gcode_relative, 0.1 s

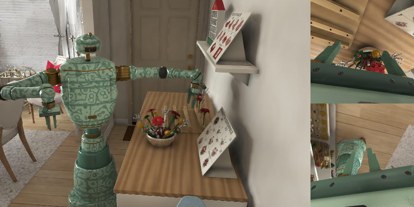R 393 -241 1046, 0 1 -100, 7 -100 -1, 25. L 279 685 1058, 5 -19 -98, 99 -14 8, 100. Base. Camera 1822 -70 1691, -89 28 -35, 29 96 2

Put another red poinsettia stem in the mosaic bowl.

T2 G91 G1 X-3.2 Y23.4 Z-3.0 A5.5 B1.2 C4.4 S100.4
